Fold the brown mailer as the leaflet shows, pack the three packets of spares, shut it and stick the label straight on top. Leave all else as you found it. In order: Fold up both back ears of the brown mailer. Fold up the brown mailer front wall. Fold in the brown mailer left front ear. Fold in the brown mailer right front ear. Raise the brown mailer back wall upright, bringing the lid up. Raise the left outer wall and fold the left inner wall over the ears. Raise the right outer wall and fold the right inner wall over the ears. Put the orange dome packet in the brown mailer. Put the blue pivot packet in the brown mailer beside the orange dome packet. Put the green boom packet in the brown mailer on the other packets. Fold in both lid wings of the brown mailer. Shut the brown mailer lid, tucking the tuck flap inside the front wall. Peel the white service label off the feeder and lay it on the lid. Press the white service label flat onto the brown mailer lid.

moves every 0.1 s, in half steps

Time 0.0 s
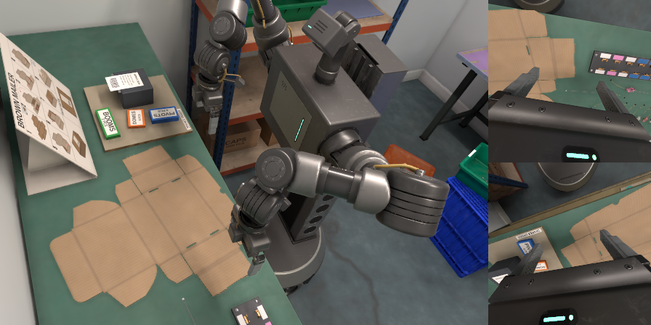C549 R502700455500600500537500407110e515598513 L533704350500600500537500407110e593621338

hold
R500496500 L500496500
R500488500e500488500 L500488500e500488500
R500478500e500476500 L500476500e500476500
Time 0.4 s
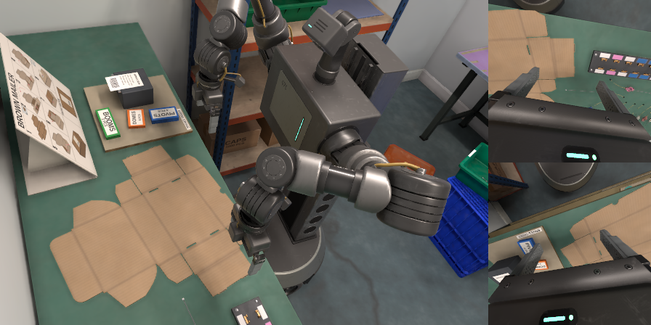C549 R502698455500600500537500407110e515598513 L532702350500600500537500407110e593620338

R500466500e497464499 L501466502e499466498
R501458502e500458500 L501458502e500458500
R500448500e503452503 L500448500e501450504
R501446502e504454505 L500446500e501450504
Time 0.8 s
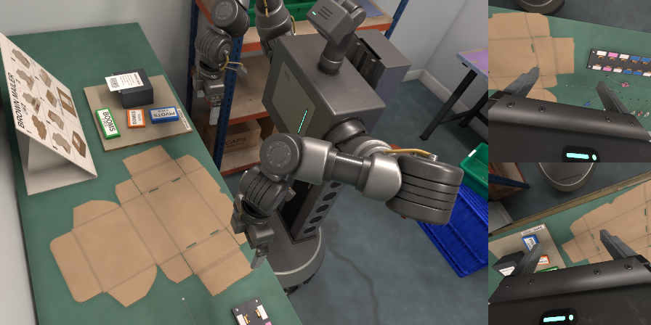C549 R502689455500600500537500407110e515589514 L532692350500600500537500407110e593611338

R500450500e501456504 L501450502e501454502
R500456500e500458500 L500456500e500458500
R500458500e500458500 L500458500e500458500
R500460500e499458498 L500460500e499458498
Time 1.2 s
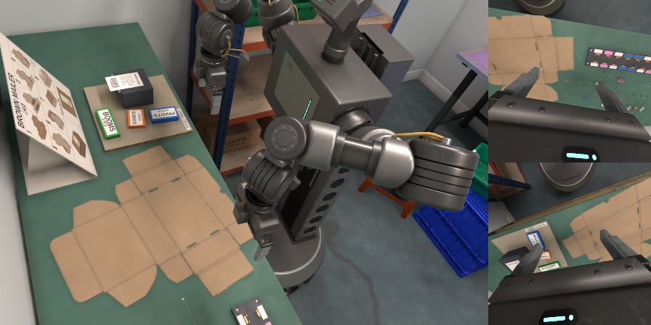C549 R502679455500600500537500407110e515580514 L533683350500600500537500407110e593602338

R500456500e500456500 L500456500e500456500
R501458502e500456500 L500456500e500456500
R501456502e500456500 L500456500e500456500
R500458500e500458500 L500458500e500458500
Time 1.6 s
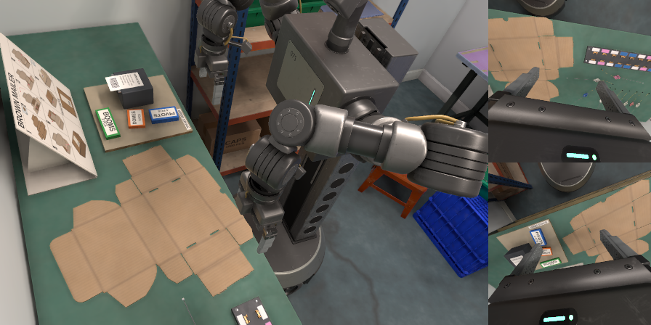C549 R502671455500600500537500407110e515571514 L533675350500600500537500407110e593593338

R500456500e500458500 L500458500e500458500
R500460500e500458500 L500458500e500458500
R500458500e500458500 L501458502e500458500
R500458500e500458500 L501458502e500458500
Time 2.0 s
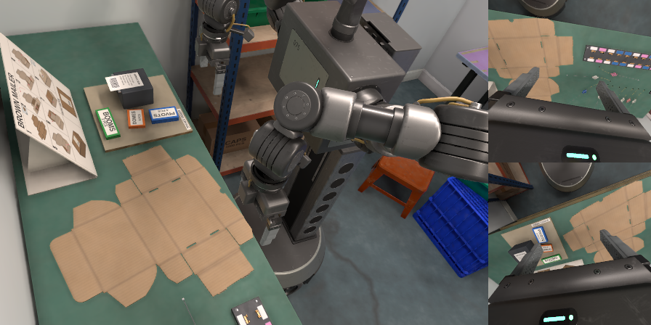C549 R502663455500600500537500407110e515562514 L533666350500600500537500407110e593584338

R500458500e500458500 L500458500e500458500
R500460500e500458500 L500458500e499460498
R500462500e497460499 L500462500e499460498
R501470502e494462495 L500472500e496464495
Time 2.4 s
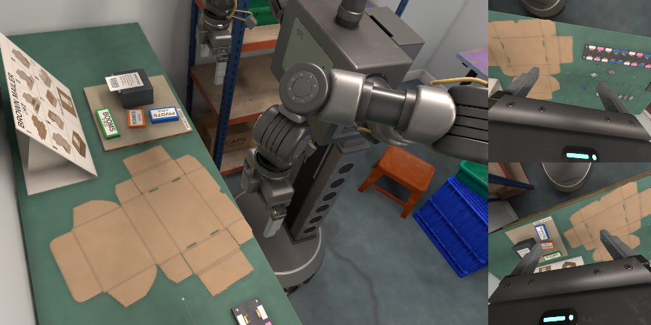C549 R502653455500600500537500407110e515553514 L533656350500600500537500407110e593575338

R501482502e494472495 L500482500e496474495
hold
L500498500
R500498500
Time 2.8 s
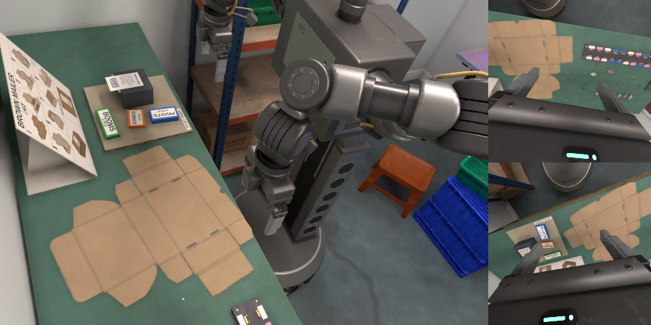C549 R502652455500600500537500407110e514550513 L532655350500600500537500407110e593572337

hold
hold
B500500502
B500500512
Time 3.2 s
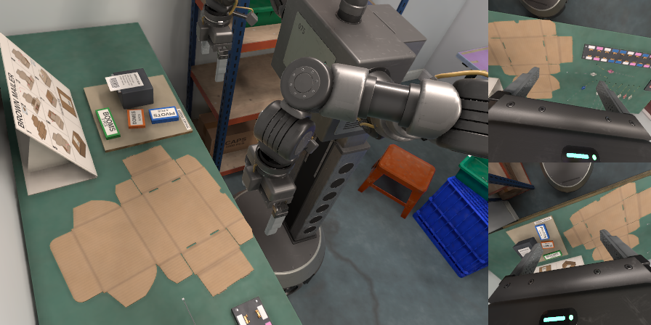C549 R502652455500600500538500407110e514550513 L533655350500600500537500407110e593572337

B500500528
R501498497 L504500499 B500500546
B500500558
R505498494 B500500562
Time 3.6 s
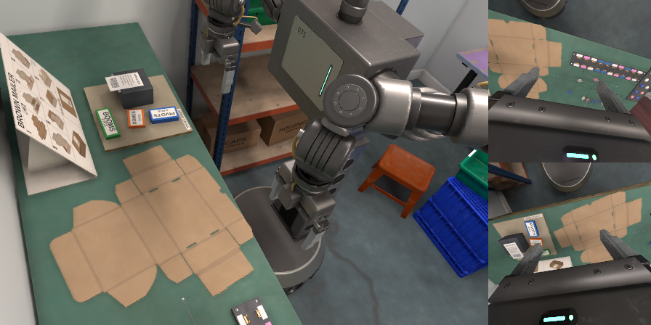C549 R506652441500600500550500414110e510550503 L552655342500600500550500414110e610572338

B500500558
B500500549
B500500533
B500500515
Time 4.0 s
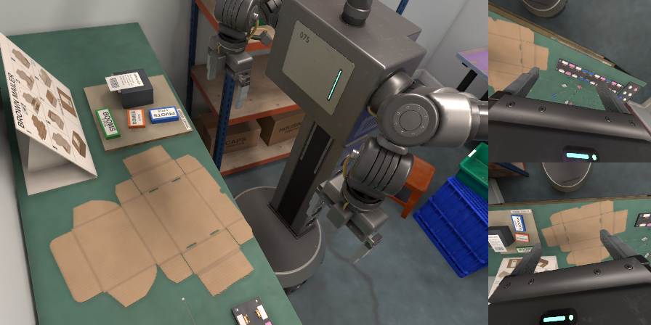C549 R512651429500600500561500421110e508550490 L570655337500600500561500421110e631572342

R495500506 L494498502
hold
hold
hold
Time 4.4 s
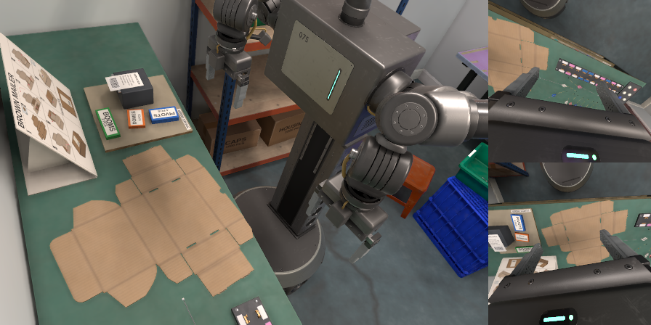C549 R511652430500600500561500421110e507550490 L569655337500600500561500421110e631572342

hold
hold
L502500499
L503498495
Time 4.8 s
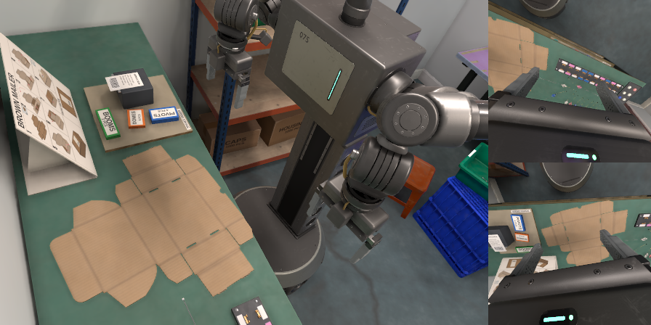C549 R512651430500600500561500421110e507550490 L569655337500600500561500421110e631572342

L509494487499498503500
L517492480498496507500
L525492471498496507500
L531492465498496507500e545508503
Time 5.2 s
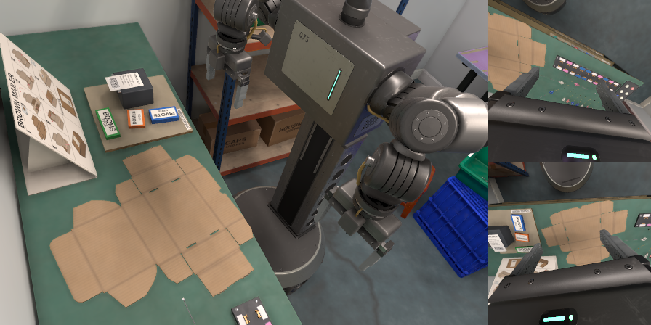C549 R512652430500600500561500421110e507550490 L573653332496600499563502422110e636574341

L536490462499496509500e554510506
L540492460497494511500e562516504
L547496456498494513500e568524502
L553500454498496513500e571532501
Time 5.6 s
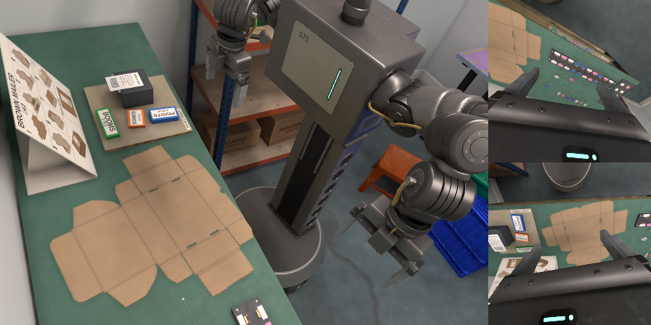C549 R511652430500600500561500421110e507549490 L582652323487599497565506424110e649577342

L555508456500496515500e571542501
L555516456500496515500e573552500
L555524460500500515500e571560499
L552534465503502516500e568570498
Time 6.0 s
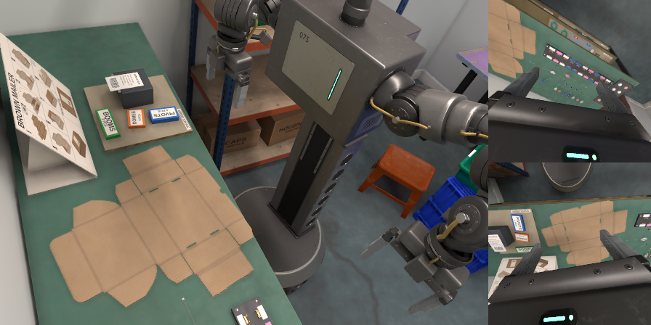C549 R511651430500600500561500421110e507549490 L594656314476597498565515425110e665588342

L543542470503504518500e560578496
L535554477505508517500e550586493
L522564483505512515500e538596486
L503572491505516515500
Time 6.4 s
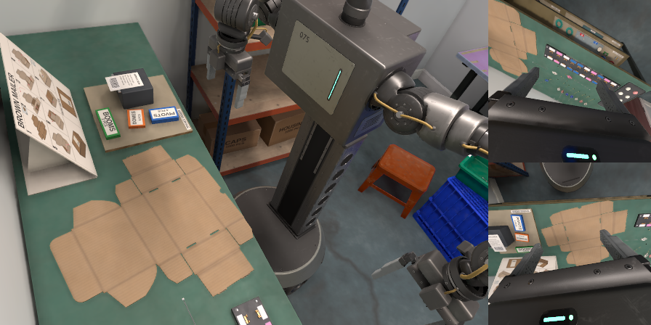C549 R512651430500600500561500421110e507550490 L600668310464593504557526422110e676607340

L485578498505520517500e508604479
L466584506505524517500e492606475
L443590518508530519500
L421594529510536518500e448614461
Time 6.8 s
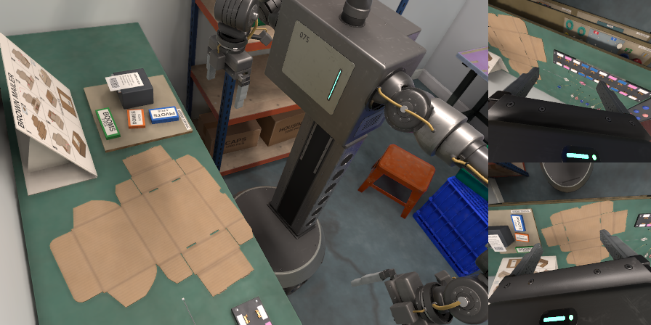C549 R512651430500600500561500421110e507550490 L592686312454587517536537414110e675629335

L397598540510542518500e422612457
L377590550507546517500e401594457
L371584563507548515500e388576461
L367574572504550511500e375562467
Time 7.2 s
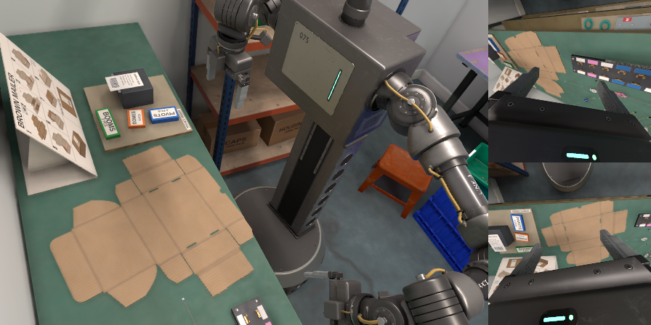C549 R512652430500600500561500421110e507550490 L570703321453580536506544410110e655650326

L371562577499550511500e366544472
L375552578495552510500e362526480
L385542575488552508500e362508486
L394534570483554505500e358492494
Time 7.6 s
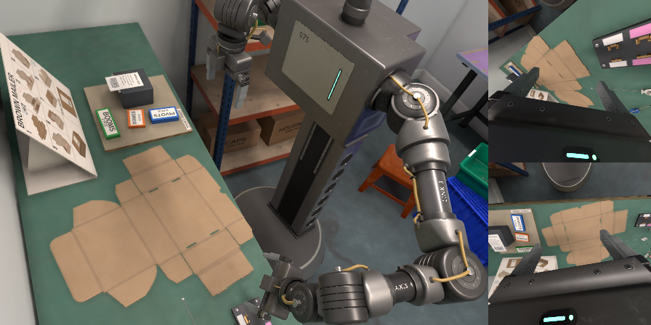C549 R511652430500600500561500421110e507549490 L540716339466580550464538415110e626656322

L406524562480552504500e365478502
L417516551476550503500e371464508
L426512539473550502500e378454517
L435506526471546501500e386448523
